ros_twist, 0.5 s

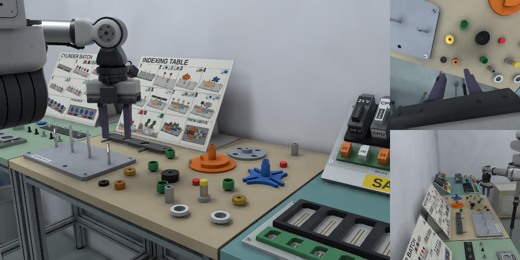R 520 86 135, -1 0 -100, 53 -85 -1, 42. Base. Camera -25 -594 368, 75 61 -26, 63 -78 -2

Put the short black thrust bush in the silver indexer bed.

twist: {linear: {x: -0.022, y: 0.077, z: -0.133}, angular: {x: 0.02, y: 0.00, z: 0.50}}
gripper: {position: 0.042}
cmd_vel: {linear: {x: 0.000, y: 0.000}, angular: {z: 0.000}}
